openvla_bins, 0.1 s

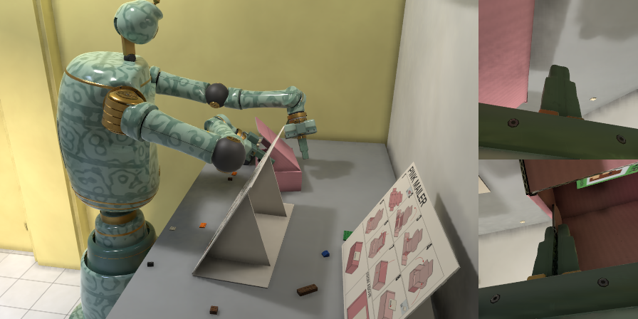R 104 3 1470, 83 50 25, -2 -42 91, 2. L 236 -13 1569, 20 98 -4, 98 -20 -2, 0. Base. Camera 1495, -1 -92 -39

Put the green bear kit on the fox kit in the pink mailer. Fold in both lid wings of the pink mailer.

128 128 128 128 128 128 11 126 132 130 128 128 128 1 128 128 128
